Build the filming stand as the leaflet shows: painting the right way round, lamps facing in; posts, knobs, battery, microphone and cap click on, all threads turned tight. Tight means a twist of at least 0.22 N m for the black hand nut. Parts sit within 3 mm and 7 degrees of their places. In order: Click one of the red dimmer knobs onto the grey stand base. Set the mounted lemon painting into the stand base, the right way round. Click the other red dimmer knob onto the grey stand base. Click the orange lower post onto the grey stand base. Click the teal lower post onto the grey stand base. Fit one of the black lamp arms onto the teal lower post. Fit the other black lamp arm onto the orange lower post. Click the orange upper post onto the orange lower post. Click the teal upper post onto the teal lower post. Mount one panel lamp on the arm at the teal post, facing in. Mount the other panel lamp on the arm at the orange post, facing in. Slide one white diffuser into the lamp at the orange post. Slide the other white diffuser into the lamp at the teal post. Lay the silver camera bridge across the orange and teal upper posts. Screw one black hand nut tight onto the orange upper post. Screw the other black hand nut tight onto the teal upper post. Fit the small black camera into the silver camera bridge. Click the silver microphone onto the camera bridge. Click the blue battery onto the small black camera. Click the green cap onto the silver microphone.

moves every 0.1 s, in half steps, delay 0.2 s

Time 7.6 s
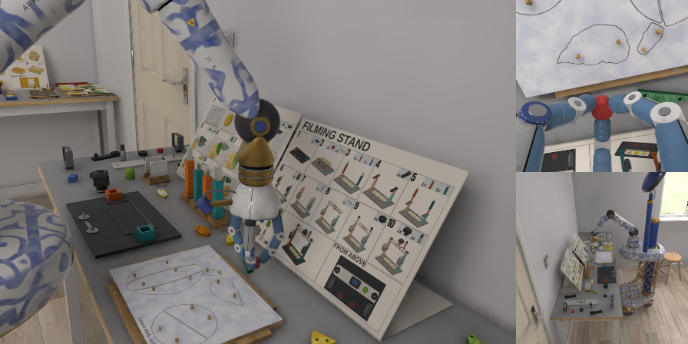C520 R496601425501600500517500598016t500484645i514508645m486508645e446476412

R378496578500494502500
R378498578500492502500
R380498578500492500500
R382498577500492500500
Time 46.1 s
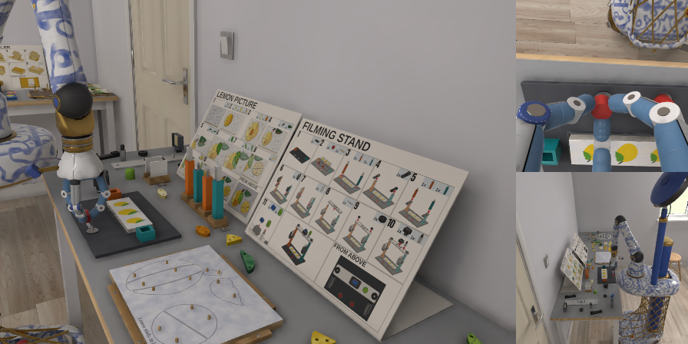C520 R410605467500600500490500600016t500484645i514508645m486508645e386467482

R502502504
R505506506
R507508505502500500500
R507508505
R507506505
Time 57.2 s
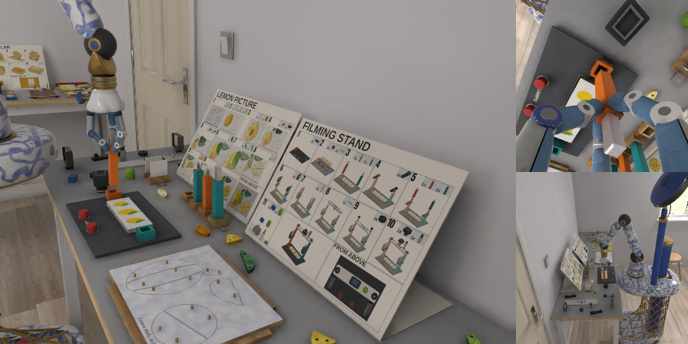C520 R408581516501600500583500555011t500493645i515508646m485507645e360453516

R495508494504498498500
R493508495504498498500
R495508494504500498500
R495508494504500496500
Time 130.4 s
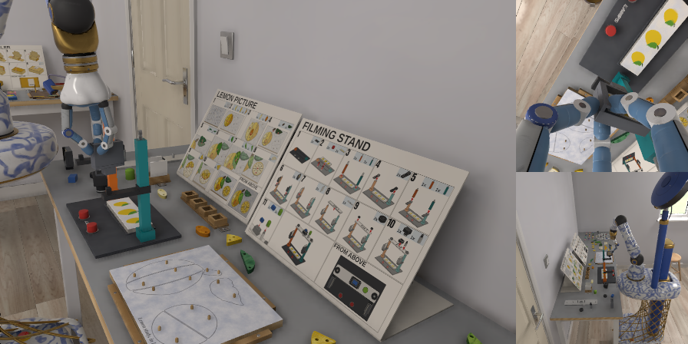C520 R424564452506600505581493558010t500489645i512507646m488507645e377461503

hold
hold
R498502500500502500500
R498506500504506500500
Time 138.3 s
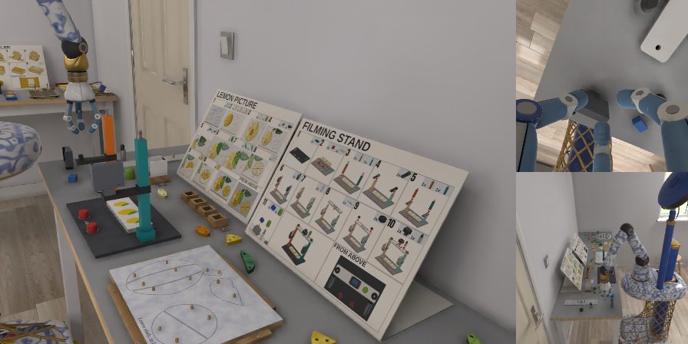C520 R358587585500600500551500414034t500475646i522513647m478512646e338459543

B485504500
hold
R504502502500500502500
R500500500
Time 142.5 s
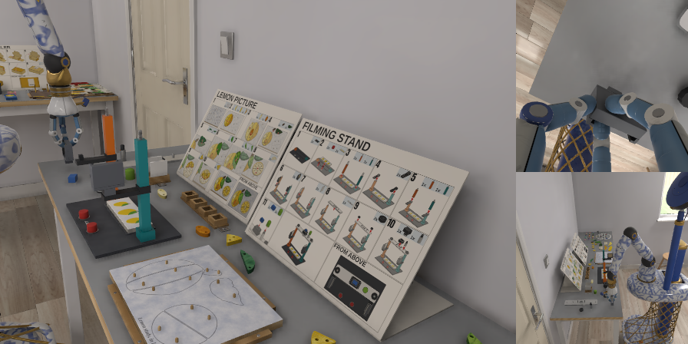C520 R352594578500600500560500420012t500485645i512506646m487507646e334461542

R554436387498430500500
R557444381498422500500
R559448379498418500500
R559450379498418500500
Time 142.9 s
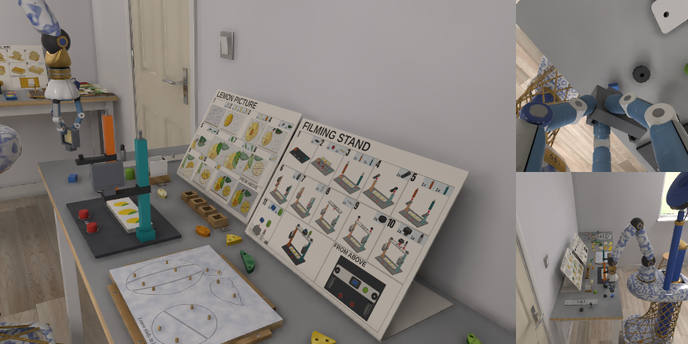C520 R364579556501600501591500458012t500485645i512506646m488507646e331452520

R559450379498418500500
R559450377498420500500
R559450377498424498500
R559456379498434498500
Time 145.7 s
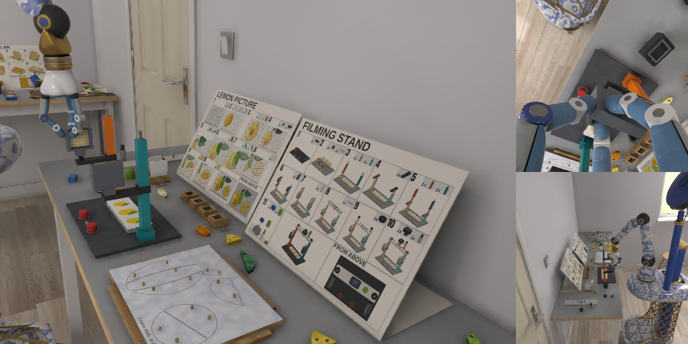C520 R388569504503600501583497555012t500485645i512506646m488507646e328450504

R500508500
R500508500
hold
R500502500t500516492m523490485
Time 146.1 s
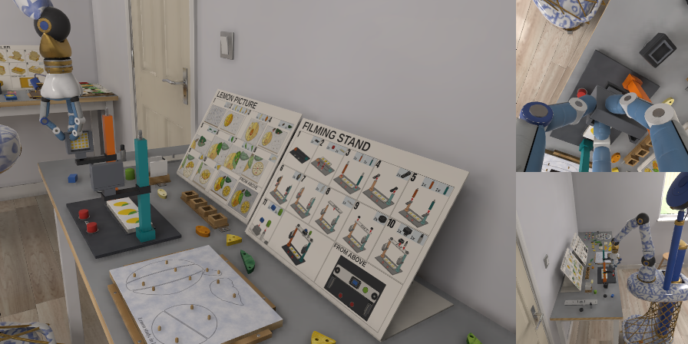C520 R388571504503600501583497555012t500485645i512506646m488507646e330451504

R500502500
R500504500
hold
R500502500
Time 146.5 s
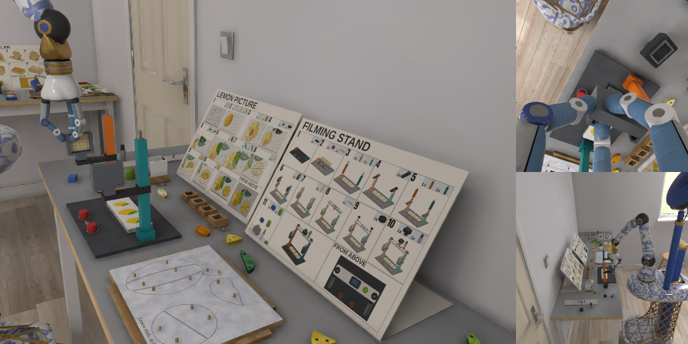C520 R388571504503600501583497555012t500485645i512506646m488507646e331451504

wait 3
Rt500508496i487494493m512494493
Rt500499500i499500500m501500500
Ri501500500m499500500
Rt500499500i501501500m499501500
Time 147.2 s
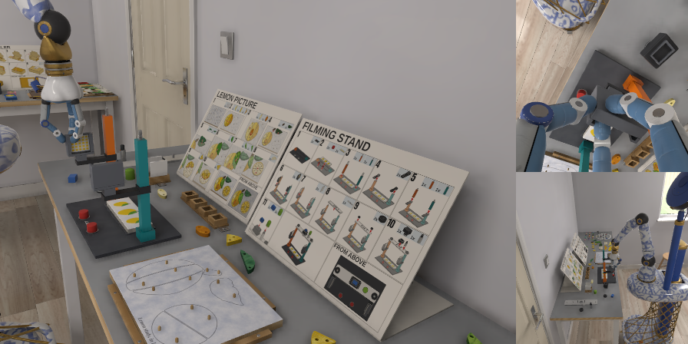C520 R388572504503600501583497555013t500485645i512506646m487508646e331451504

Rt500498499i501501499m499501499
Ri502501499m498501499
Rt500496500i503502500m497502500
Rt500499500m498502500
Rt500499501i503502501m498501501
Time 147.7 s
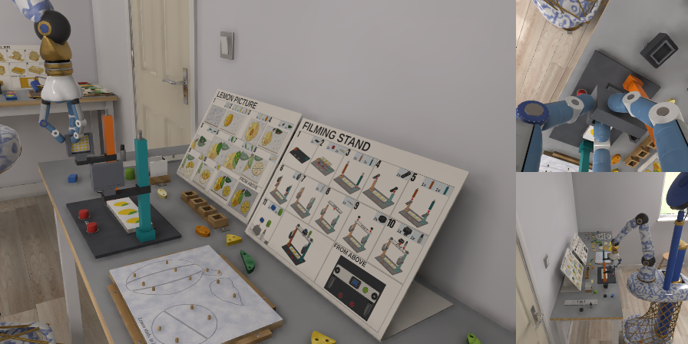C520 R388572504503600501583497555020t500481645i515508646m484509646e331451504

Rt500499501m498501500
Rt500498501i502502500
Rm499501500
R500488500i501501500
R500466500
R502458518500512500500
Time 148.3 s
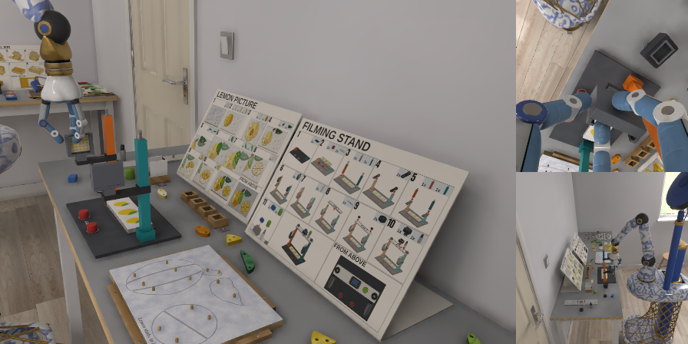C520 R388572504503600501583497555026t500479646i518511646m482511646e330451504

R503466548500536500500
R508478578502556502500
R513490597502568502500
R524506608502576502500t500499500
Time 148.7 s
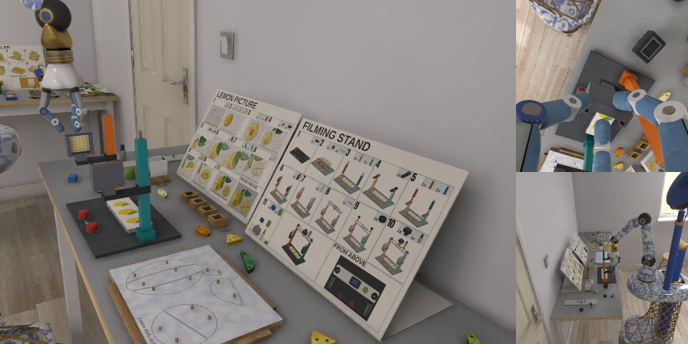C520 R389564510504600500592496540027t500479646i519511646m482511646e325450505

R538520610502578502500
R556536605502578502500
R571548597502574502500
R580558590502570502500
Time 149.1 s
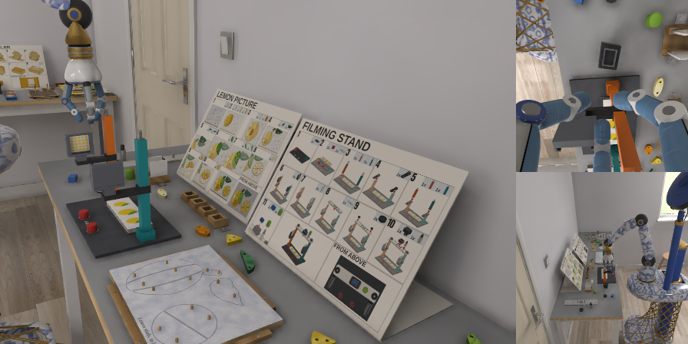C520 R394566532502600499599497486027t500478646i519511646m482511646e337453513

R588562583502568500500
R587562577502564498500
R584560571502562498500
R569554557502552498500
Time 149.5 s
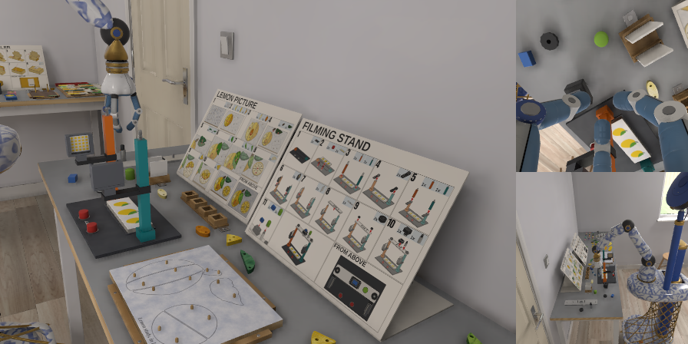C520 R411577551500600499580499439027t500478646i519511646m482511646e356466527

R546546535502532498500
R524534517502516498500
R509516505502506498500
hold
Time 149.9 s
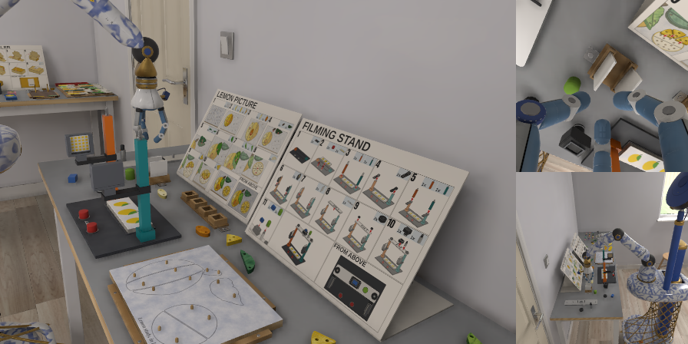C520 R423588562499600499557500418027t500478646i519511646m482511646e365478536

hold
hold
R504524502500502500500t500501500i498499499m501499500
R504548504502504500500t500504498i493496497m506496497
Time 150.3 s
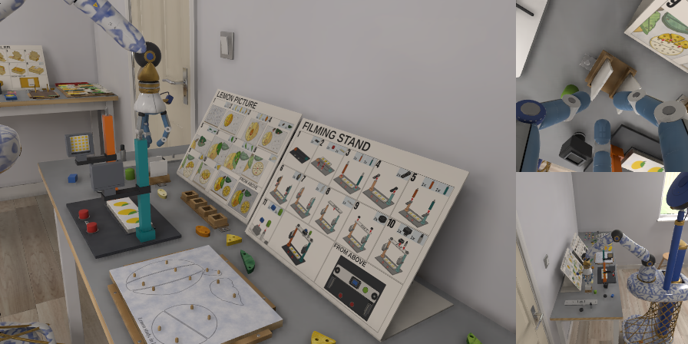C520 R424589562500600500555500417027t500478646i519511646m482511646e365478536

R504560504502504500500t500501500i498499500m501499500
R502554500i502501501m499501501
R500532500500502498500
R500512500t500499501
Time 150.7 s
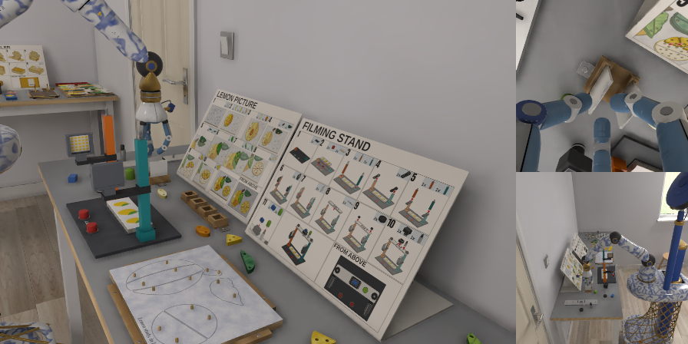C520 R425599563500600500553501415021t500480645i515509645m484509645e370484538

Rm499500500
hold
Rt500503500i498499500m502498500
Rt500505500i496498500m504498500
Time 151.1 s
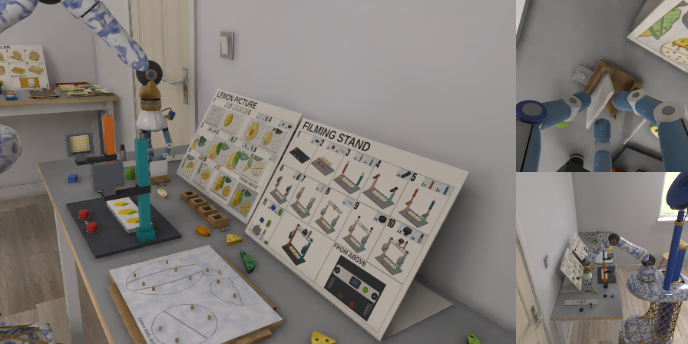C520 R425602563500600500553500415027t500478647i518511647m482511646e370485539

Rt500505500m504498500
Rt500505500i496497500m504498500
Rt500505500i496497500m504497500
Rt500505500i496497500m504497500
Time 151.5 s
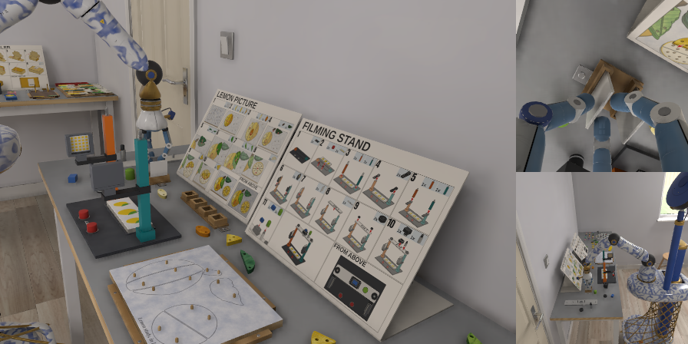C520 R425602563501600500553500415017t500484647i515509647m486509647e370485539

Rt500505500i495498500m504497500
Rt500505500i495498500m505498500
Rt500501500i495497500m505497500
Ri499499499m505497499
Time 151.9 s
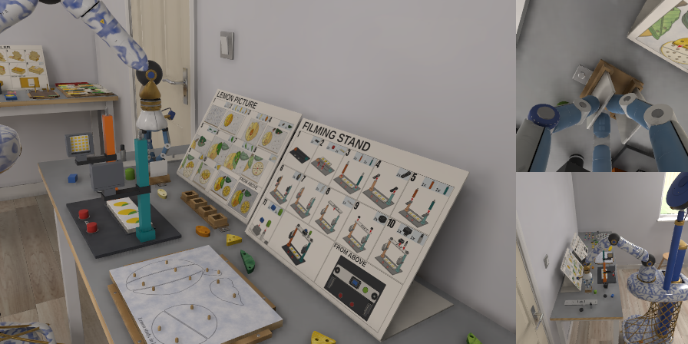C520 R425602563501600500553500415008t500489647i510506647m489506647e370485539

Ri500499499m506496499
Rt500507497i494496497m505496497
Rt500515493i485491491m514491490
Rt500521489i477486484m521487483
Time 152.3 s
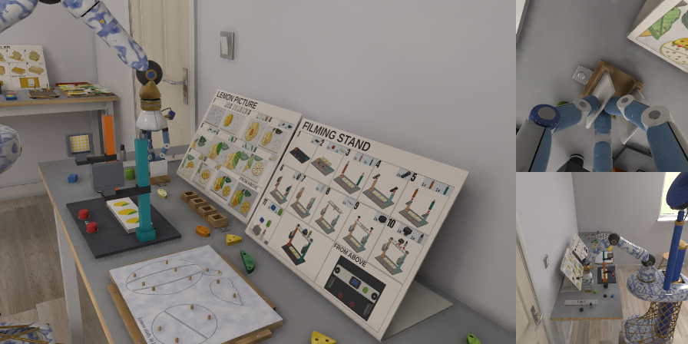C520 R425602563501600500553500415004t500488647i509506646m494505647e370485539

R500496500t500521488i478486483m522486482
R498476498m522486482
R493454491
R476432466498498500500
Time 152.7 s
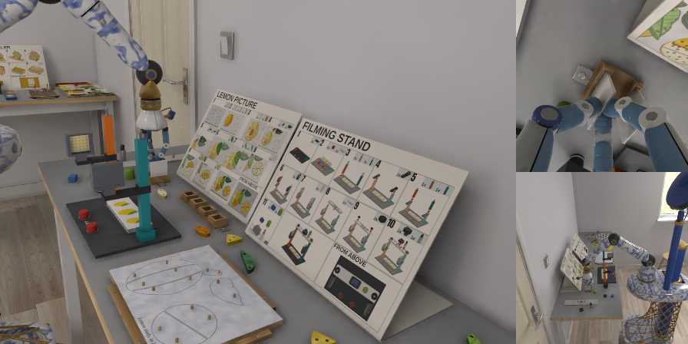C520 R424600563501600500553500415000t500491647i506505646m495505646e369483538

R458422444i478486483e451426453
R444414430498496500500
R440412426498496500500
R439412424
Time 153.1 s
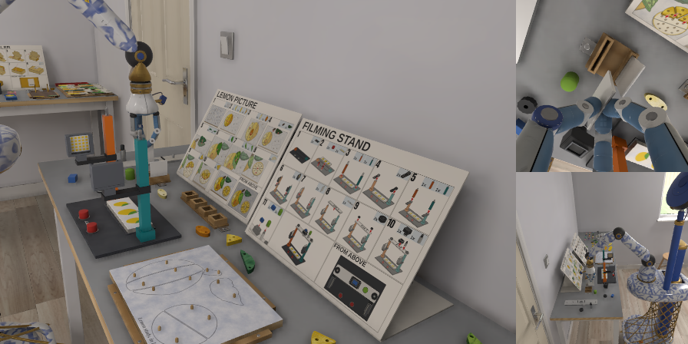C520 R417584553501600500554499416000t500491647i506505646m495505646e359469530

R439412424496498500500
R441412420496496500500
R443414418
R446418413496498502500
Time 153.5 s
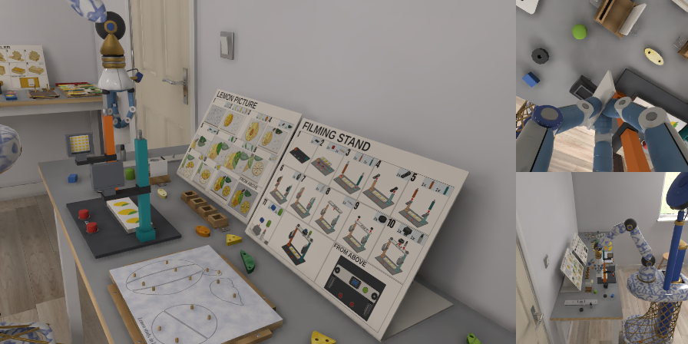C520 R404566536503600498556497417000t500491647i506505646m495505646e341455518

R452426407496498502500
R467444397496500500500
R482464393496502500500
R495488416496502502500
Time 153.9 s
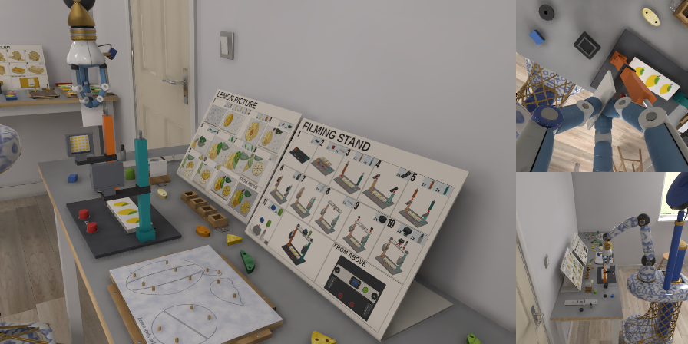C520 R395551516504600497557495418000t500491647i506505646m495505646e323449507

R502506445496502502500
R503510474
R501504492498502500500
hold
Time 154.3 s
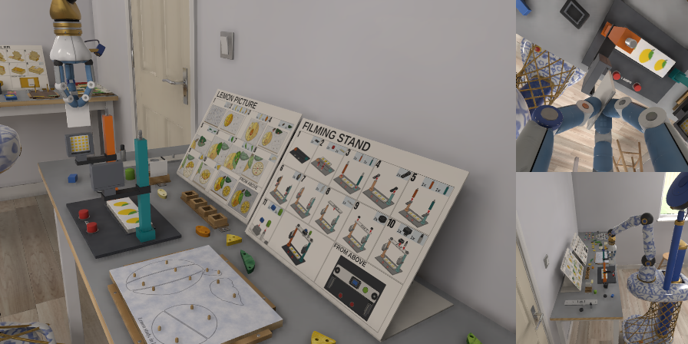C520 R395551504503600496556495417000t500491647i506505646m495505646e322449505

hold
hold
R500504500
R498508498504500500500
R498510498506500501500
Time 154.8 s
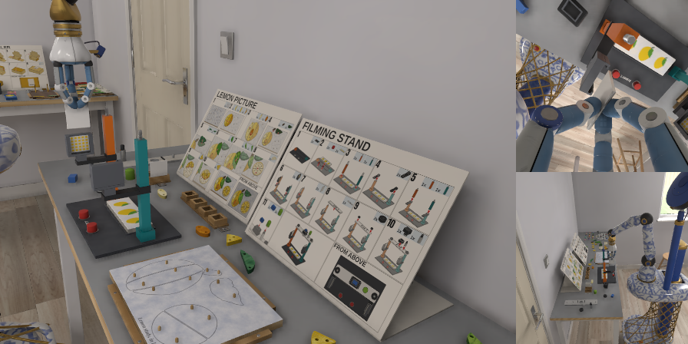C520 R395551504503600495555494417000t500491647i506505646m495505646e322449505

R498510498506500501500
R498510498504502502500
R498510498504502500500
R500510498
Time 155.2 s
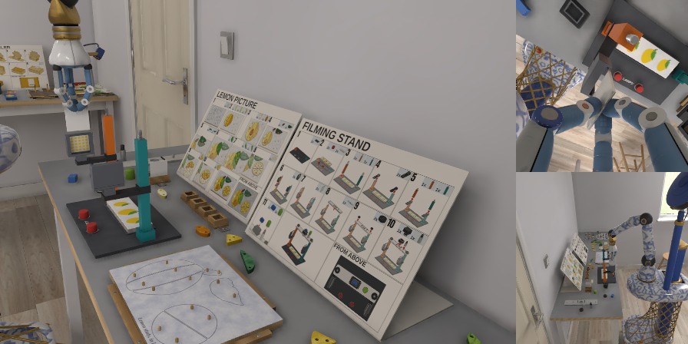C520 R394553504502600499555498417000t500491647i506505646m495505646e324449505

R500508500502500500500
hold
R500502500
R500502500
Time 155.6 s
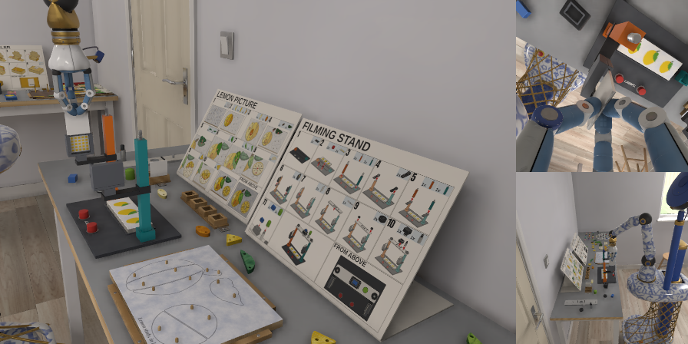C520 R394555503502600501555499416000t500491647i506505646m495505646e324449505

R500504500
hold
R500504500
R500504500
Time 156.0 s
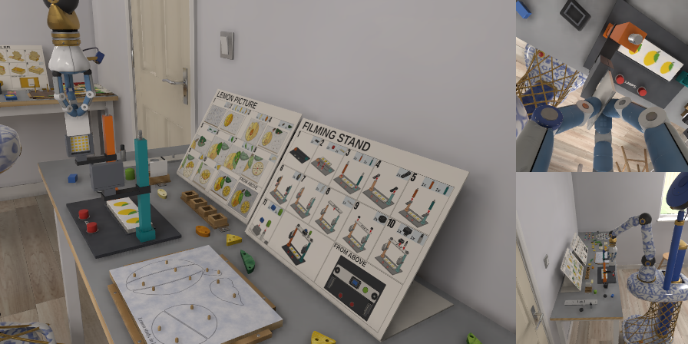C520 R394556503502600501555499416000t500491647i506505646m495505646e325449505

R500506500
R500510500
R500512500
R500510500
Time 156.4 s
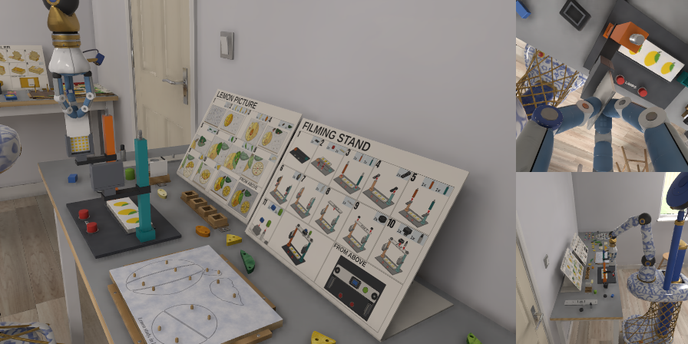C520 R394557503502600501555499416000t500491647i506505646m495505646e326450505

R500510498
R500510498
R500510500
R500510500
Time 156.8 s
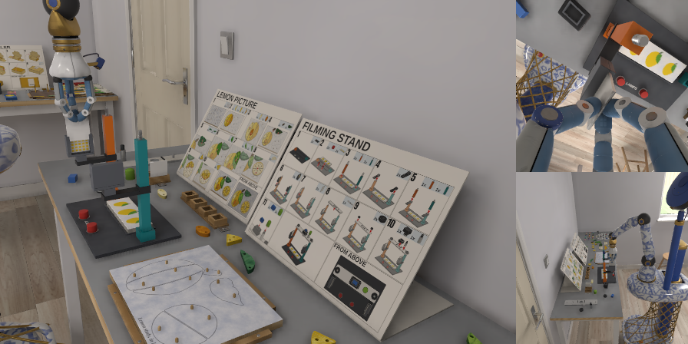C520 R394559503502600501555499416000t500491647i506505646m495505646e327450506

R500512500
R500512500
R500510500
R500510500
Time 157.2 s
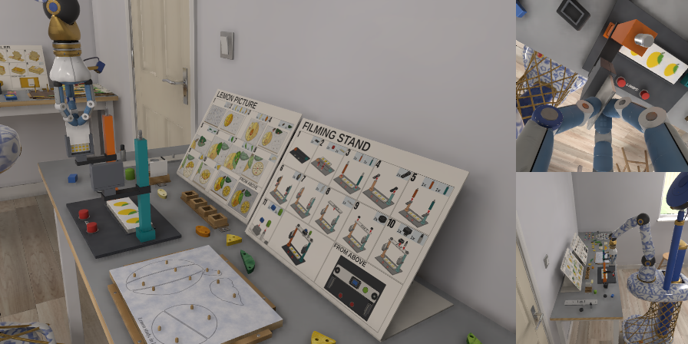C520 R394562503502600501555499416000t500491647i506505646m495505646e329450506

R500510500
R500510500
R500510500
R500510498
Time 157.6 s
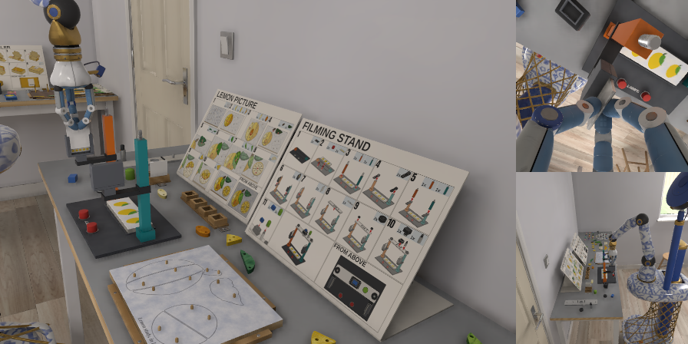C520 R394564503502600501555499416000t500491647i506505646m495505646e330451506

R500508498
R500506500
R500504500
R500502500
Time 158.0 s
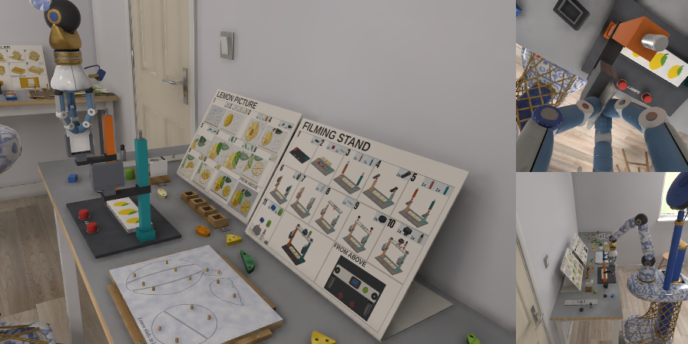C520 R394566503502600501555500416000t500491647i506505646m495505646e332451507

R500502500
R500502500
R500504500
hold
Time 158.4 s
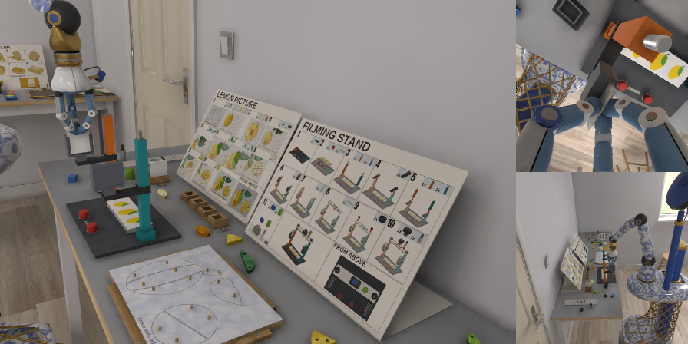C520 R394567503502600501555500416000t500491647i506505646m495505646e332451507

R500500500
hold
hold
hold
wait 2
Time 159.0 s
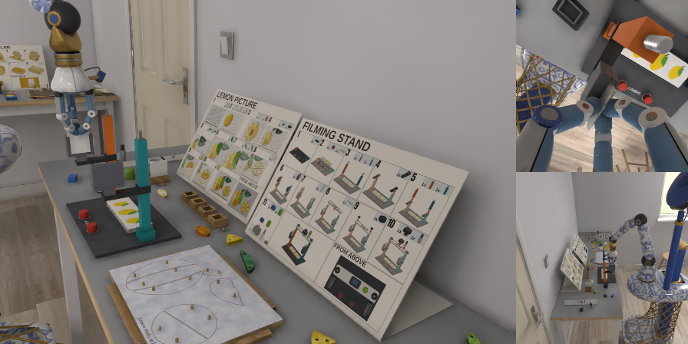C520 R394567503502600501555500416002t500489647i506505646m494505647e332451507

Rt500515491i483489488m516489488
Rt500505498i494496497m506496497
Rt500499500i501500500m499500500
Rt500499500i501501500m499501500
Rt500499499i501501499m499501499
Rt500498499i502501499m498501499
Rt500495500i505502500m494502500
Rt500488500i510504501m489505501
Rt500491500m490504501
Rt500495500i507503501
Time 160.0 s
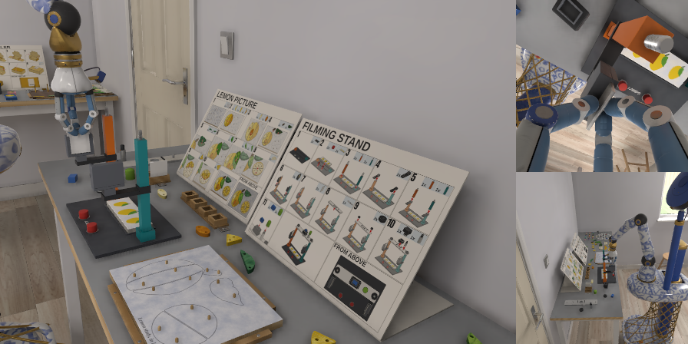C520 R394567503502600501555500416010t500485647i510507646m490507646e332451507

hold
hold
hold
hold
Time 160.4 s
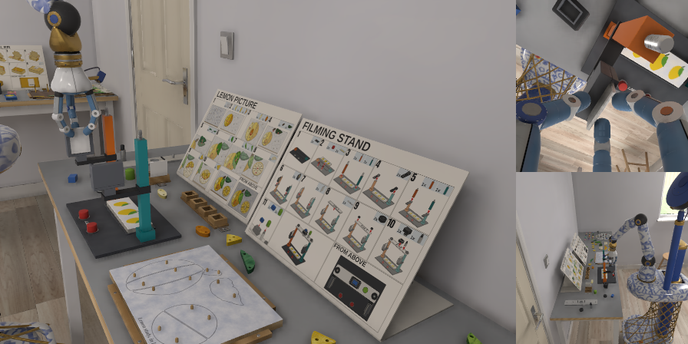C520 R394567503502600501555499416027t500478647i518511647m482511647e332451507

R500498500
hold
R500494500
R498480502
R493462511
R482458534
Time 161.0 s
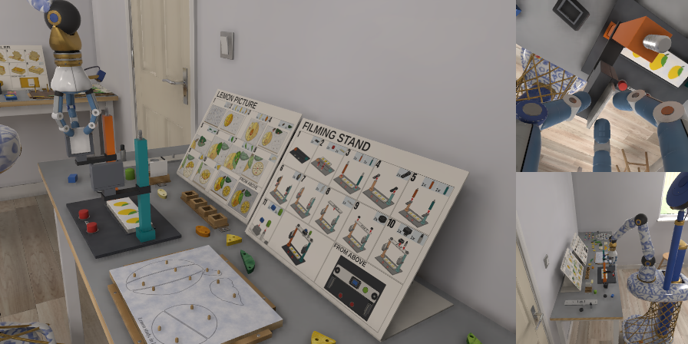C520 R394565504502600501555499416027t500478647i518511647m482511647e331451506

R477466563
R494488589
R521510604500500502500
R551534601
